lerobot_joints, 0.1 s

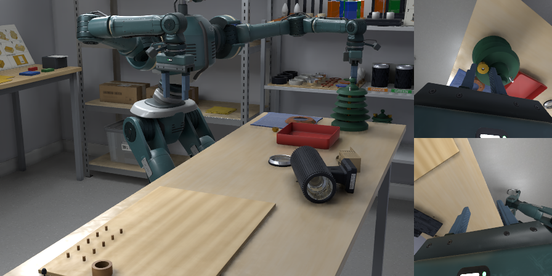R joints 131 67 -124 94 -75 94 103, 443 -409 988, 0 0 -100, -99 -17 0, 61. L joints 106 60 -106 69 98 -90 -136, 519 460 933, 1 0 -100, 58 -81 1, 30. Torso joints 314. Base. Camera 1691 -1503 1311, -69 67 -27, 70 71 -1
{"right_j1.pos": 131.4, "right_j2.pos": 66.7, "right_j3.pos": -124.2, "right_j4.pos": 94.0, "right_j5.pos": -74.6, "right_j6.pos": 93.7, "right_j7.pos": 103.5, "right_grip.pos": 55, "left_j1.pos": 105.9, "left_j2.pos": 59.7, "left_j3.pos": -105.7, "left_j4.pos": 69.4, "left_j5.pos": 98.1, "left_j6.pos": -90.4, "left_j7.pos": -135.7, "left_grip.pos": 27, "t1.pos": 314.5, "forward.pos": 0.0, "left.pos": 0.0, "turn_left.pos": 0.0}

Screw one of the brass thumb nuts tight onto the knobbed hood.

{"right_j1.pos": 131.4, "right_j2.pos": 66.7, "right_j3.pos": -124.3, "right_j4.pos": 94.0, "right_j5.pos": -74.6, "right_j6.pos": 93.6, "right_j7.pos": 103.5, "right_grip.pos": 55, "left_j1.pos": 106.3, "left_j2.pos": 59.3, "left_j3.pos": -106.6, "left_j4.pos": 69.2, "left_j5.pos": 98.2, "left_j6.pos": -90.0, "left_j7.pos": -105.2, "left_grip.pos": 27, "t1.pos": 315.0, "forward.pos": 0.1, "left.pos": -0.1, "turn_left.pos": 0.0}
